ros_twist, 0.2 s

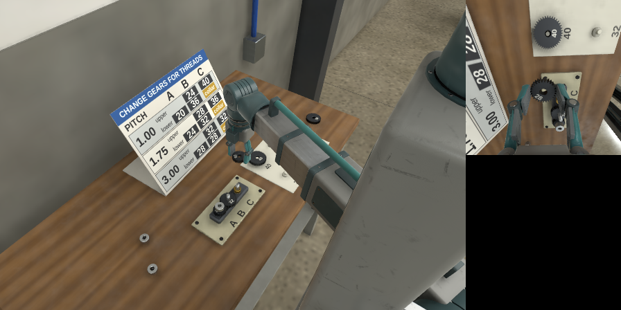R 285 573 107, 1 0 -100, 0 -100 0, 44. Camera -281 200 833, 56 39 -73, 58 -82 1

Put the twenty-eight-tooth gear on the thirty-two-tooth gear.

twist: {linear: {x: -0.222, y: -0.082, z: -0.005}, angular: {x: 0.00, y: 0.00, z: 0.00}}
gripper: {position: 0.034}
